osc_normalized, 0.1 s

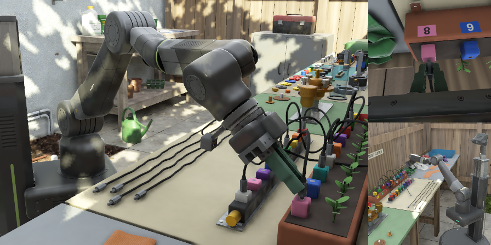R 274 -810 125, 44 -57 -70, 79 62 -1, 12. Base. Camera -136 -1300 405, 38 88 -28, 92 -39 1

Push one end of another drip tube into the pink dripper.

[0.004, -0.001, -0.039, 0.000, 0.000, 0.000, 1.00, 0.000, 0.000, 0.000]
